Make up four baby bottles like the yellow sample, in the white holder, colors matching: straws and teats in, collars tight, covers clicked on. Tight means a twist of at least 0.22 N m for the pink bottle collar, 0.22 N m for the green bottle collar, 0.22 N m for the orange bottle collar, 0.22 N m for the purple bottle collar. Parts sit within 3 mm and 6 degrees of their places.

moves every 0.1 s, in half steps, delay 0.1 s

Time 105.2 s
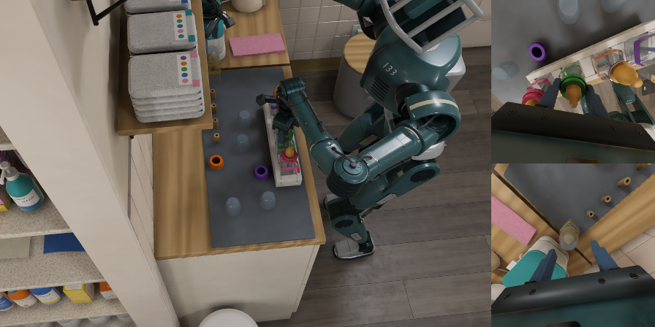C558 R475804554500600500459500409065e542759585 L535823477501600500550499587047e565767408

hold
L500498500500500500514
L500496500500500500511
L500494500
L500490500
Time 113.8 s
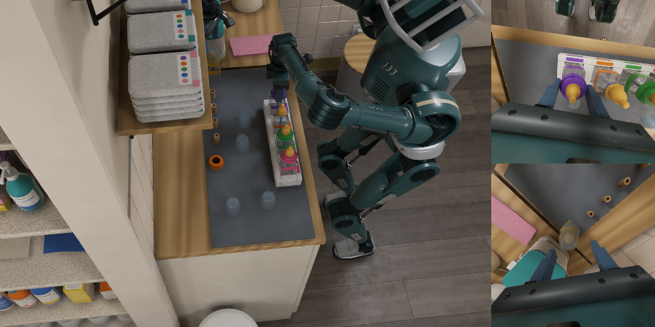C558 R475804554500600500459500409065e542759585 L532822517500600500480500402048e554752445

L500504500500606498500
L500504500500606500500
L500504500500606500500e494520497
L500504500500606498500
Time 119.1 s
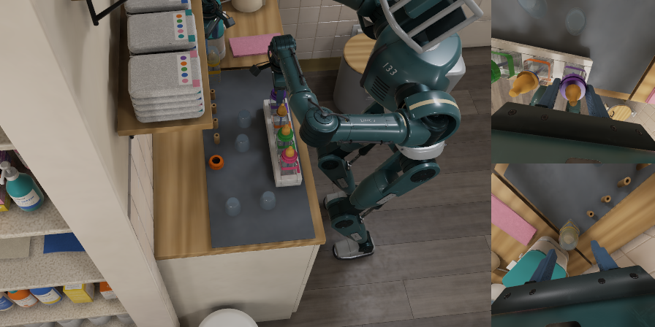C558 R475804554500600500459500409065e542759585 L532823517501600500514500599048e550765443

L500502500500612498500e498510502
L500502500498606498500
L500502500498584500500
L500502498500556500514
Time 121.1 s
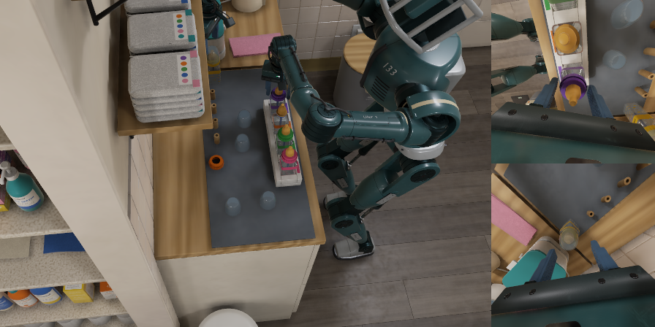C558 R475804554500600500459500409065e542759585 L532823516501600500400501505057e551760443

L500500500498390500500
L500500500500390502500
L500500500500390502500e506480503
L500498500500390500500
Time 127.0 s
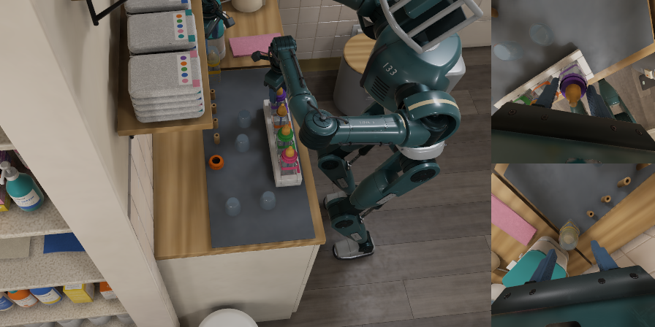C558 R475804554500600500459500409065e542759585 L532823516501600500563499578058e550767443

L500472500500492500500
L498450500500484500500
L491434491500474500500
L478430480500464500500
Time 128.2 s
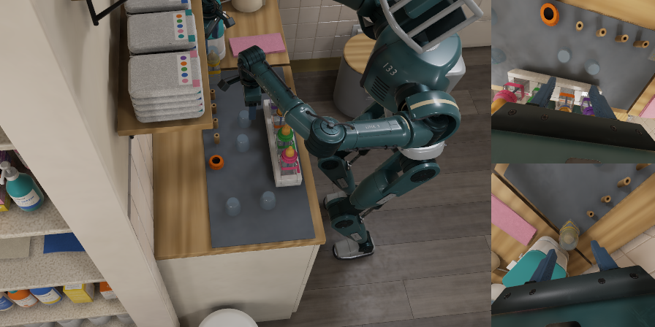C558 R475804554500600500459500409065e542759585 L503817489502600500472500596064e553765433

L433556436500440502500
L435560438500444502500e493530505
L437562442498450500500e494530518
L441558446498458502500e492530525
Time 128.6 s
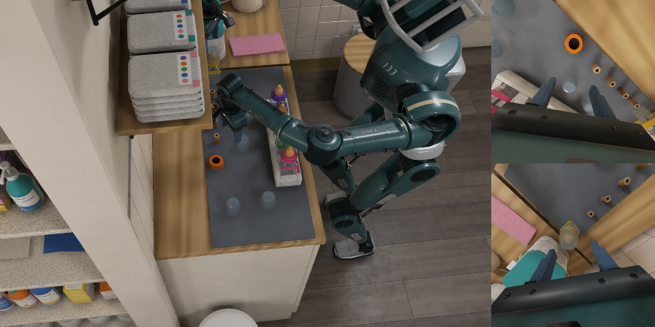C558 R475804554500600500459500409065e542759585 L490828477501600500439500579064e551772434

L454552458500468502500e492526525
L466542471500478502500e494524524
L483522486
hold
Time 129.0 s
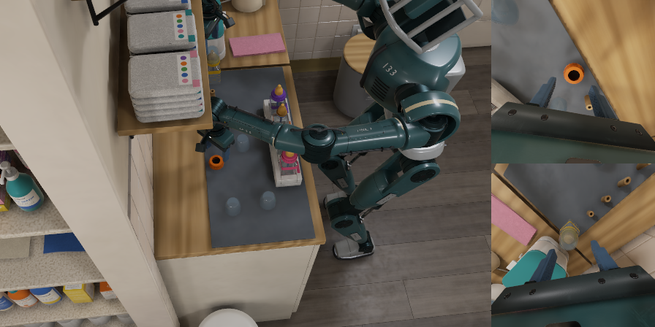C558 R475804554500600500459500409065e542760585 L482839469501600500423501564064e550777439

hold
L500500500500500500500
hold
hold
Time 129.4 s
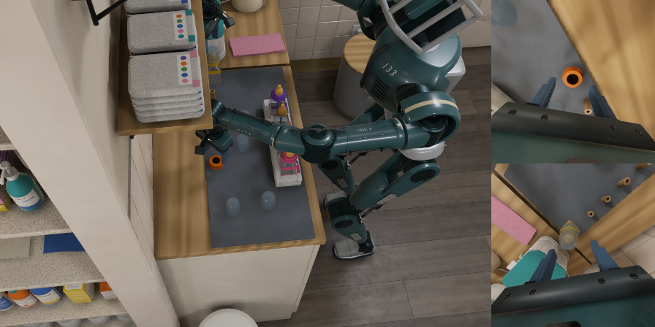C558 R475804554500600500459500409065e542760585 L481839469501600500423501564064e550777439

L500526502
L502550502
L502556500
L500542500500500500474
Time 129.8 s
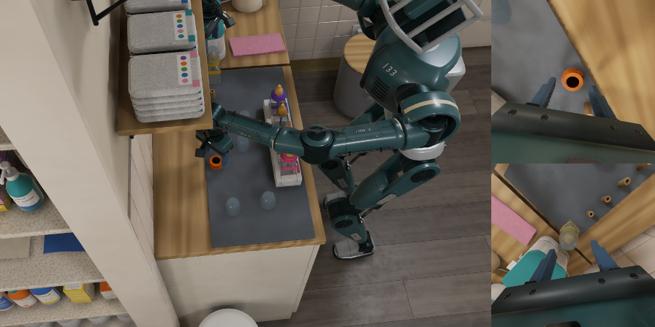C558 R475804554500600500459500409065e542760585 L482846469501600500423501564064e550782439

L500524500
L500510502
L500504500
hold
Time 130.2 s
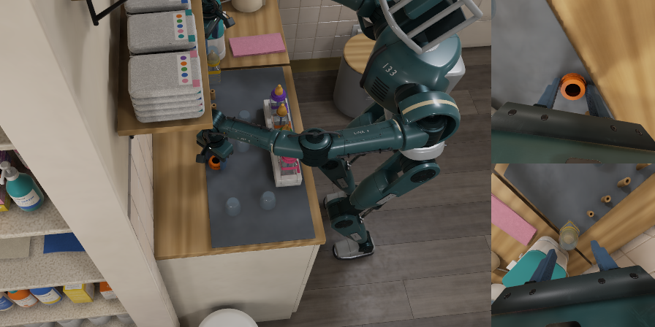C558 R475804554500600500459500409065e542760585 L482850469501600500423501564048e550784440

hold
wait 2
L510478505500482500500
L521452512500460500500
L534436519500434500500
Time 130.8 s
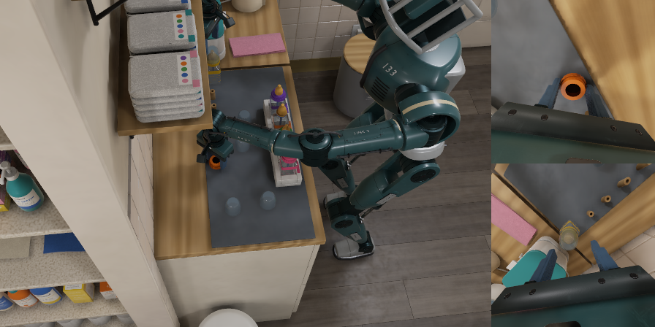C558 R475804554500600500459500409065e542760585 L483848470501600500417501556048e551781437

L546438526500410500500e512454461
L550446527500400498500e513456465
L548450526502398498500e510464473
L546456524500396498500e510472479
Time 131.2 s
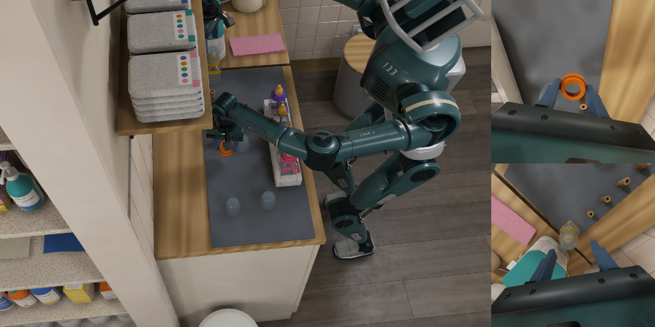C558 R475804554500600500459500409065e542759585 L492835475500600500400500494048e553772429

L544456524500396498500e510470483
L542458524500398500500e509468487
L540460522500398500500e511468487
L540462522500396498500e509470493
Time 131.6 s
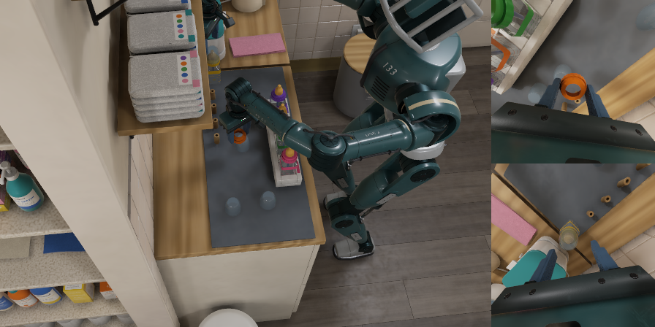C558 R475804554500600500459500409065e542759585 L502825480500600500432500427048e555765426

L540462524500396498500e509472495
L542462524500398500500e510466495
L544462524500398500500
L544462524500396500500
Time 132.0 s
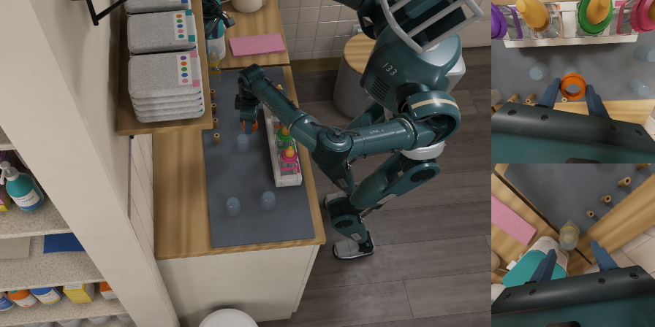C558 R475804554500600500459500409065e542759585 L511817485500600500501500400048e557758425

L544462524500396498500e512464501
L546464526502398500500e514460501
L552464529500398500500e514458505
L557464531500398498500e515456509
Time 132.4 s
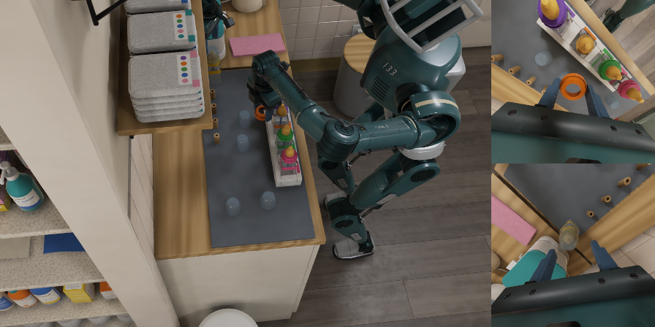C558 R475804554500600500459500409065e542759585 L520809490500600500570500429048e560750425

L559470533500402498500
L550492529500422500500
L534510519500444500500
L517512510500468500500
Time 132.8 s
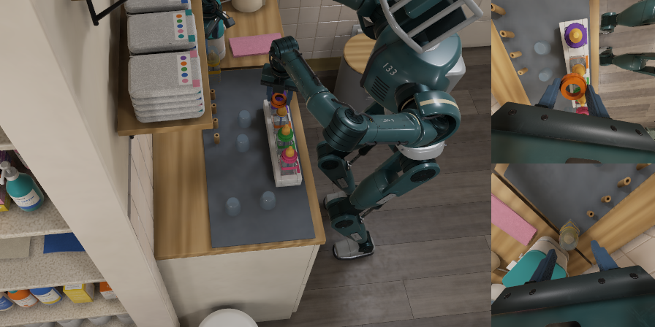C558 R475804554500600500459500409065e542759585 L532805496500600499599499485048e562744427

hold
hold
L500500500
L500504500
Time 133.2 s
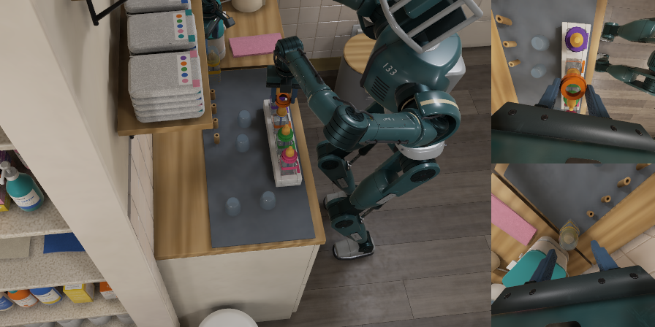C558 R475804554500600500459500409065e542759585 L533806497500600499600500494048e562743428

L502522498
L502544496
L500558498
L500562500e488522503
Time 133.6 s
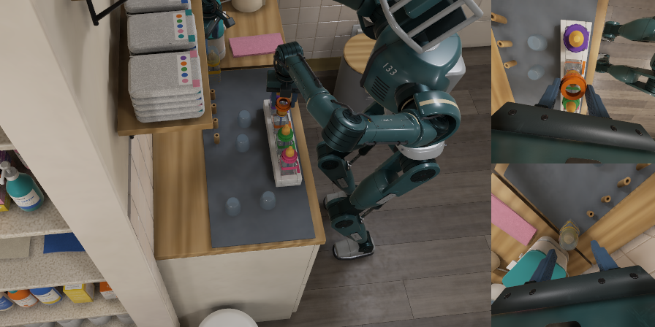C558 R475804554500600500459500409065e542759585 L534814497500600500600499494048e560747427

L500550500e492514503
L500530500
L502516500
L500506500
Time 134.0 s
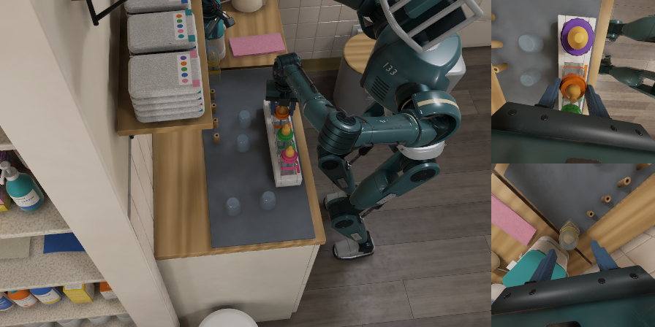C558 R475804554500600500459500409065e542759585 L534821497500600500600500494048e559749428

L500504500500500498500
hold
hold
L502504498500544498500
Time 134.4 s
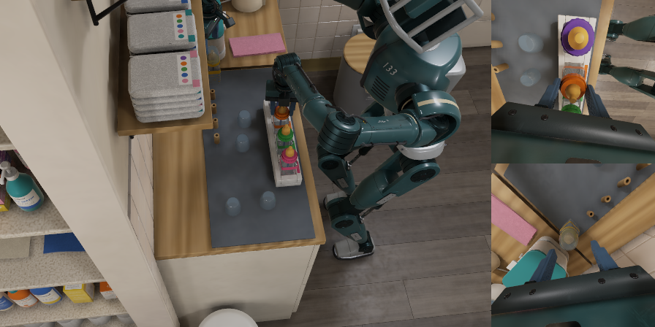C558 R475804554500600500459500409065e542759585 L534821497501600499600499494048e559749428

L502504498500586498500
L500504498500604498500e495520493
L500504500500606498500
L500504500500606498500
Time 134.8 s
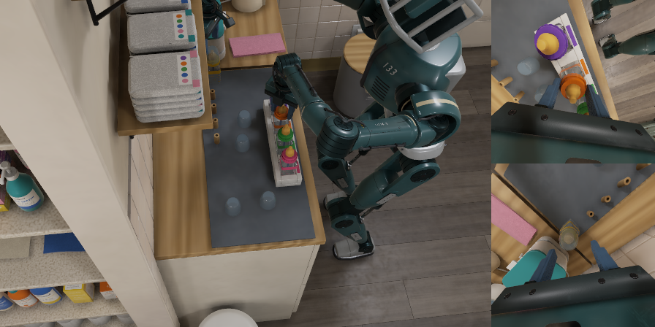C558 R475804554500600500459500409065e542759585 L534821497500600500566500425048e558753426

L500504500500606498500e496518496
L502504498500606498500
L502504498500606498500
L500504500498606498500e494516499
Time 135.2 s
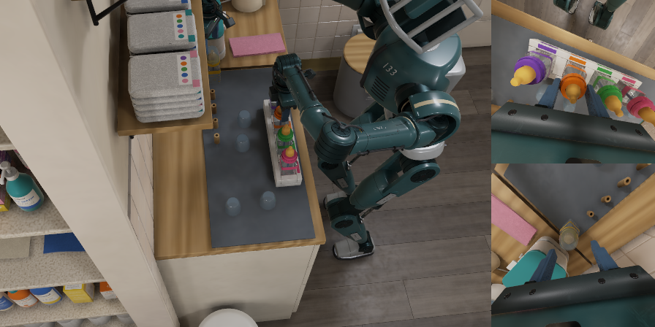C558 R475804554500600500459500409065e542759585 L534821497500600500504500400048e557757425

L500504500498606498500
L500504500500606498500
L500506498500606498500e498512498
L500506498500606498500
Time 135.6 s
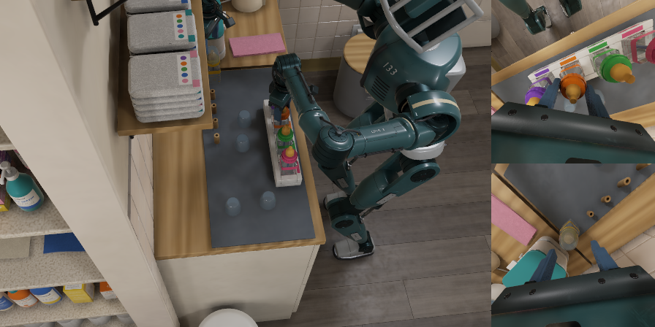C558 R475804554500600500459500409065e542759585 L534821497501600500425501433048e557760425

L502506498500606500500
L500504498498606500500
L500504500498606498500e496512504
L500506500498606498500
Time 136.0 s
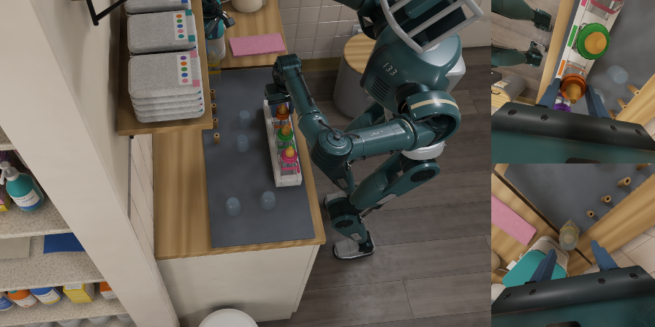C558 R475804554500600500459500409065e542759585 L534822497501600500400501495048e556763425

L500506498500606500500
L500506498500608498500e498514498
L500506498500606498500
L500506500500606500500
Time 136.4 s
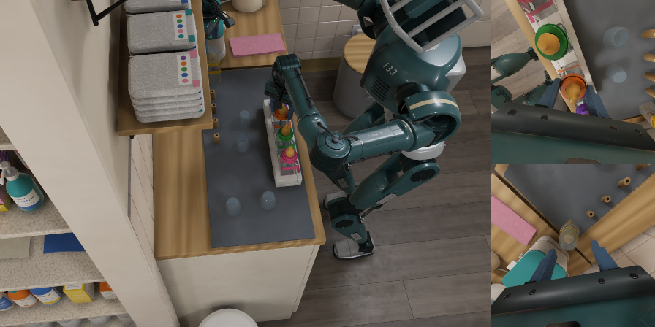C558 R475804554500600500459500409065e542759585 L534822497501600500426501567048e556766424

L500506498500606500500e498510502
L500506498500608498500
L500506500500608498500
L500506500500606498500e498508504
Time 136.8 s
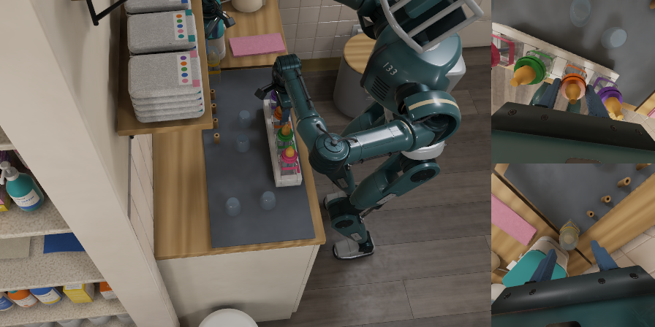C558 R475804554500600500459500409065e542759585 L534822497501600500494500600048e555768424

L500506498500606498500
L502506498500606500500
L502506498500602500500e500508498
L500506498498580498500
